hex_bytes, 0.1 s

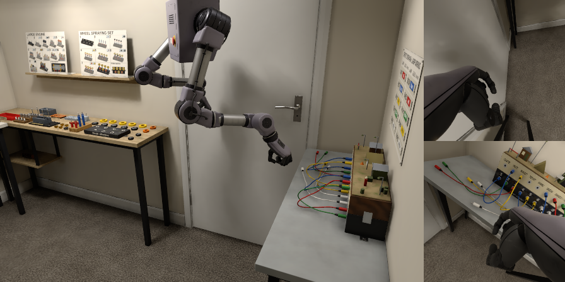R 280 583 1222, -13 97 20, 93 19 -30, 10, tips 15 29 108, 22 64 110, 5 44 74, -11 40 66, -27 38 59. L -86 509 1723, -47 88 -11, -84 -48 -23, 11, tips 15 -28 108, 22 -64 110, 5 -44 74, -11 -40 66, -27 -38 59. Base. Camera 646, -1 35 94, 100 3 0

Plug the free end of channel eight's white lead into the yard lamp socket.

8BB9377F67898DF8B2E3B800800800800800800800800800800800800800800800800800800800800800E37800800800800800800800800800800800800800800800800800800
